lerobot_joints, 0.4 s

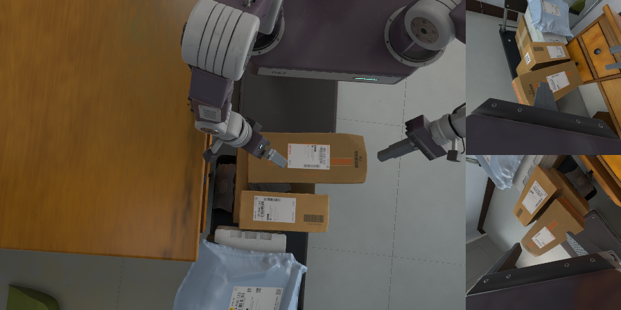R joints 16 33 141 82 31 -67, 336 -130 743, 16 48 -86, -46 -74 -50, 110. L joints 45 53 137 86 43 19, 319 199 697, 35 -60 -72, -52 -76 38, 0. Torso joints 525. Camera 434 -213 1704, -9 0 -100, -7 100 1
{"right_j1.pos": 16.4, "right_j2.pos": 32.7, "right_j3.pos": 141.2, "right_j4.pos": 82.0, "right_j5.pos": 30.8, "right_j6.pos": -66.6, "right_grip.pos": 100, "left_j1.pos": 45.3, "left_j2.pos": 52.8, "left_j3.pos": 137.4, "left_j4.pos": 86.1, "left_j5.pos": 42.5, "left_j6.pos": 18.6, "left_grip.pos": 0, "t1.pos": 525.0}

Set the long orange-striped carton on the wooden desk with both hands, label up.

{"right_j1.pos": 10.7, "right_j2.pos": 42.8, "right_j3.pos": 139.5, "right_j4.pos": 106.5, "right_j5.pos": 27.7, "right_j6.pos": -103.0, "right_grip.pos": 100, "left_j1.pos": 48.4, "left_j2.pos": 64.7, "left_j3.pos": 132.2, "left_j4.pos": 94.7, "left_j5.pos": 40.2, "left_j6.pos": 14.0, "left_grip.pos": 0, "t1.pos": 524.9}
